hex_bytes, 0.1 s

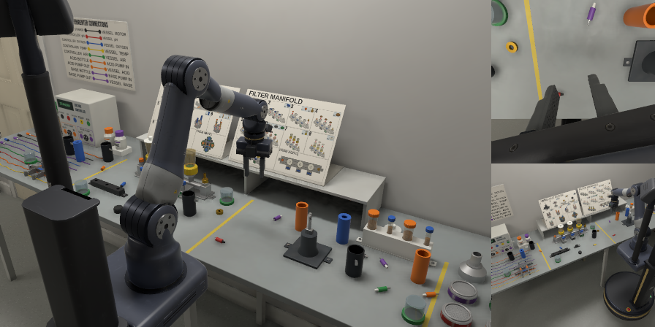R 23 635 1260, 0 100 0, 96 0 -29, 40. Base. Camera 853, 0 43 90, 100 1 0

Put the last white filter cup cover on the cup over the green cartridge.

7F97FA7FC800800800A1D87167E800
